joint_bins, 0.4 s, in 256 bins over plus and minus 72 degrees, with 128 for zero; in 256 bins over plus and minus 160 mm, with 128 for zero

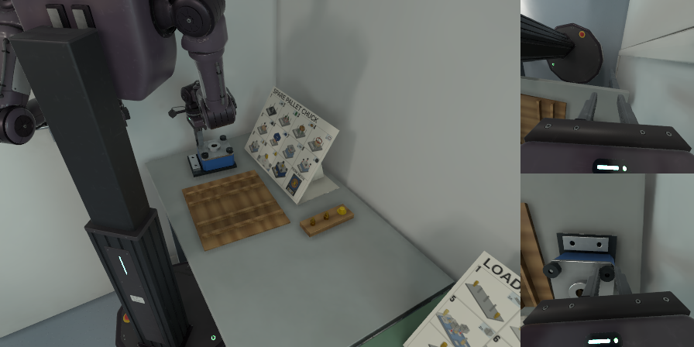R joints 13 -1 -33 68 -31 -78 112, 425 -2 841, 0 -1 -100, 75 67 -1, 25. L joints -43 0 4 129 -34 -86 -14, 228 203 940, 0 0 -100, 70 71 0, 37. Torso joints 925. Base. Camera -671 -554 1590, 76 21 -61, 24 -97 -2

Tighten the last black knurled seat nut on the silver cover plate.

120 123 130 132 172 124 168 0 128 128 128 128 128 128 128 85 128 128 128 128
